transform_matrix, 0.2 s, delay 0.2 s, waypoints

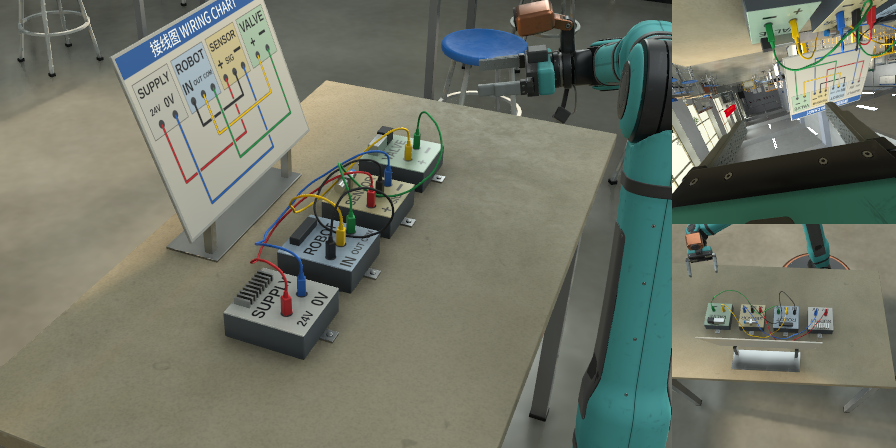R 460 -581 200, 94 31 -17, -31 95 1, 110. Camera 40 865 835, 38 -75 -54, -89 -45 1
matrix: -0.168 -0.308 0.936 0.460 -0.045 0.951 0.305 -0.581 -0.985 0.009 -0.174 0.200; gripper: 0.110

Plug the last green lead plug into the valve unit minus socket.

done
